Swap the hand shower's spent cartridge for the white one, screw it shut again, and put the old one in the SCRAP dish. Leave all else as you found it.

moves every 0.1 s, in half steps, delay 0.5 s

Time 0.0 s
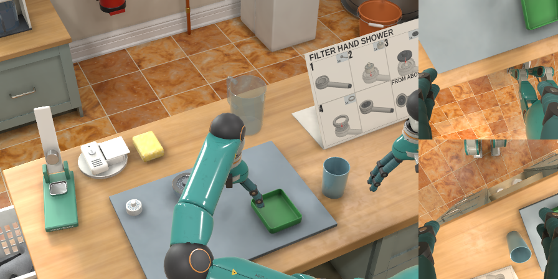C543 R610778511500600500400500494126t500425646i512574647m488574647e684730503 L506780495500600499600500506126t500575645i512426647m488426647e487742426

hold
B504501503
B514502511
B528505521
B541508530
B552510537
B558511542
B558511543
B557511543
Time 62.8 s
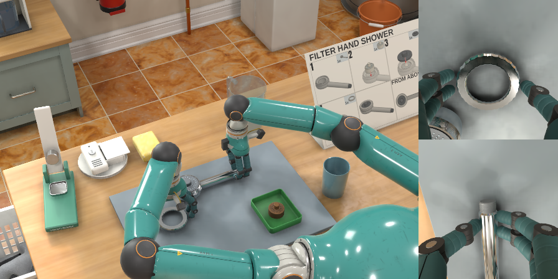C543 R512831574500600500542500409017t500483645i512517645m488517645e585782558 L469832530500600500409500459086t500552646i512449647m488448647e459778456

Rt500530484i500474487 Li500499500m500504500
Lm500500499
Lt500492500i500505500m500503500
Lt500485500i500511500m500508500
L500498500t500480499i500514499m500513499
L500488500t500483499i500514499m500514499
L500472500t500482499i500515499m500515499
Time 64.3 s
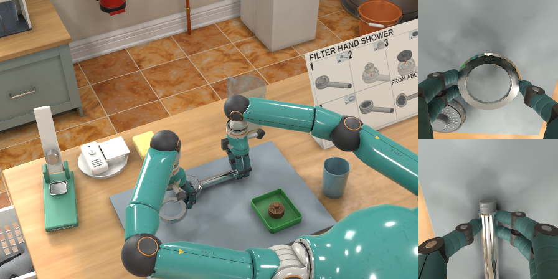C543 R512831574500600500542500409017t500483645i512517645m488517646e585782558 L469821531500600500410500456076t500548645i512455647m488455647e460776457

L515530544502460500500
L506532519502478500500
L500520504
L500508500
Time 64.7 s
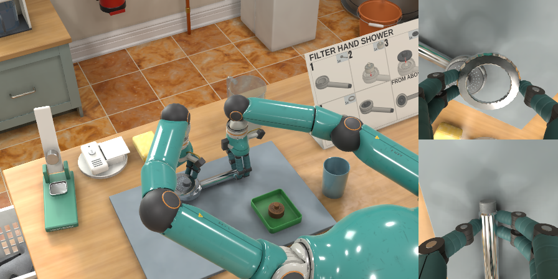C543 R512831574500600500542500409017t500483645i512517645m488517646e585782558 L475815548500600499445499417076t500548645i512455647m488455647e470756471

L500502500
hold
hold
hold
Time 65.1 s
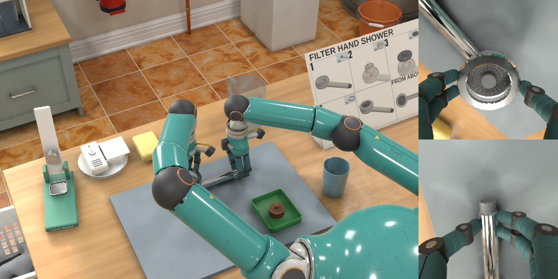C543 R512831574500600500542500409017t500483645i512517645m488517646e585782558 L478821556500600499469499405076t500548645i512455647m488455647e476751483

L498502500
L498504500
L498506500
L498508500
L500508500
L500508500
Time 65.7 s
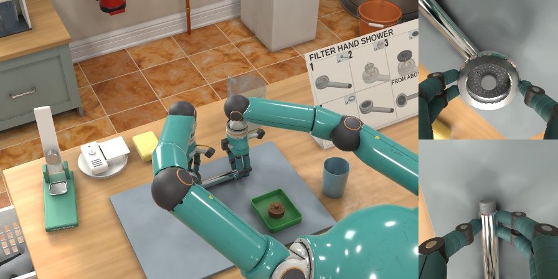C543 R512831574500600500542500409017t500483645i512517645m488517646e585782558 L478821556500600500469500405076t500548645i512455647m488455647e476752483

L500508500
L500506500
L500504500
hold
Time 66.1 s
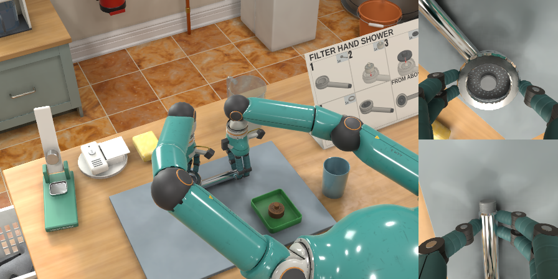C543 R512831574500600500542500409017t500483645i512517645m488517646e585782558 L477823556500600500469500405076t500548645i512455647m488455647e476752483

hold
L500502500500506500500
L500502500500516500500
L500500500502530500500
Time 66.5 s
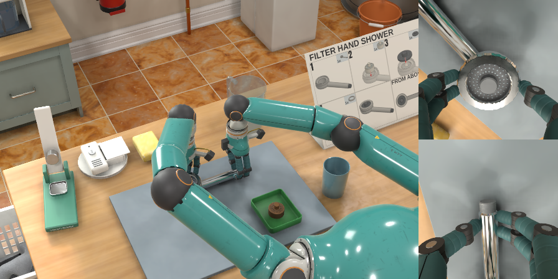C543 R512831574500600500542501409017t500484645i512517645m488518646e585782558 L477824556500600500469500405076t500548645i512455647m488455647e476752483

L500502500502546500500
L500502500500574500500
L498500500500600500500e488516499
L498502500500610500500
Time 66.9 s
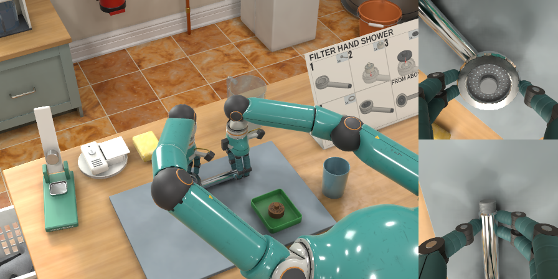C543 R512831574500600501542501409017t500484645i512517645m488518646e585782558 L477824556500600500466500406076t500548645i512455647m488455647e476752483

L498502500500614502500
L498502500500614502500e490514499
L498502500500614502500
L498502500500612500500
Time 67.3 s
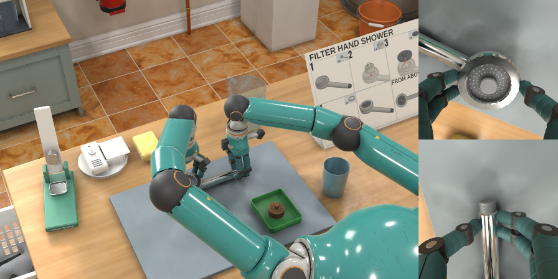C543 R512831574500600501542501409017t500484645i512517645m488518646e585782558 L478824556500600500428500430076t500548645i512455647m488455647e475754483

L498502500500614502500
L498502500500614502500e492514499
L498502500500614502500
L498502500502614502500
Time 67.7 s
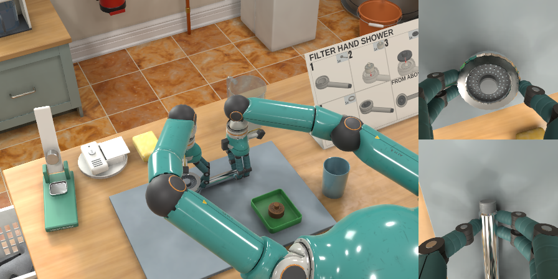C543 R512831574500600501542501409017t500484645i512517645m488517646e585782558 L478824556500600500400500509076t500548645i512454647m488455647e472757482

L498500502502612502500
L498502502500612502500
L500502500500616502500e492512501
L500500500500614500500
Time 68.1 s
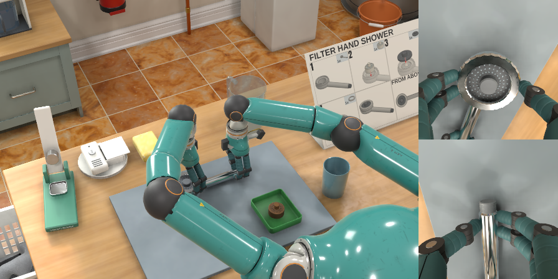C543 R512831574500600501542501409017t500484645i512517645m488517646e585782558 L478824556500600500433500574076t500548645i512454647m488455647e471759482

L498502500500614500500
L500502500502614500500
L500502500502614500500
L500502500500614500500e494512499
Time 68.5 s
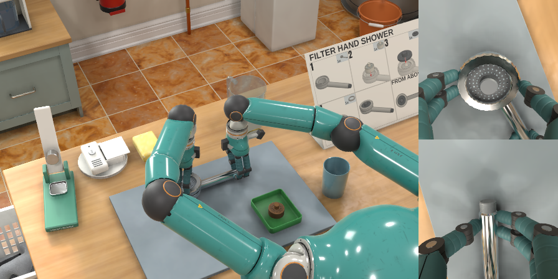C543 R512831574500600501542501409017t500484645i512517645m488517646e585782558 L477824556500600500523501597076t500548645i512454647m488455647e470760482

L500500500500616502500
L500502500500616500500
L500502500500614500500
L500500500500614500500
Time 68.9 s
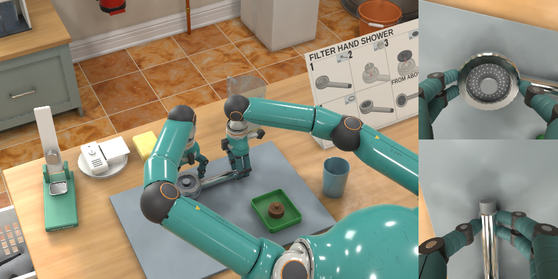C543 R512831574500600501542501409017t500484645i512517645m488517646e585782558 L477824556500600500589500547076t500548645i512455647m488455647e469762482

L500502500500614500500e496508500
L500502500500614500500
L500500500502608502500
L500500500500568502500
